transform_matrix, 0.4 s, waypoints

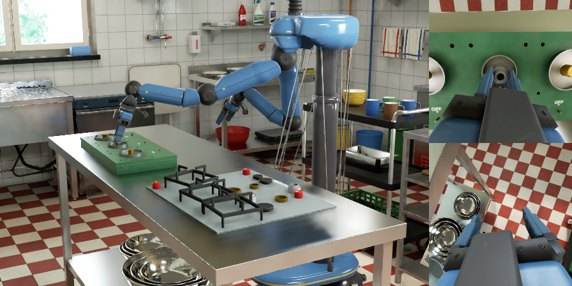R 396 -368 35, 51 -25 -82, -43 -90 0, 94. L 796 336 90, 32 13 -94, 36 -93 0, 32. Base. Camera 112 2808 650, 10 -97 -23, -99 -10 -1
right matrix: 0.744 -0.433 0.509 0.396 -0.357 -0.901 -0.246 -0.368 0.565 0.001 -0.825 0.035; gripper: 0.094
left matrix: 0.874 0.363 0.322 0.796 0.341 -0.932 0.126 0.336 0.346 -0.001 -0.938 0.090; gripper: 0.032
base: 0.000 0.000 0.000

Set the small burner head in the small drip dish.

left matrix: 0.874 0.363 0.323 0.795 0.340 -0.932 0.126 0.336 0.347 -0.001 -0.938 0.077; gripper: 0.000
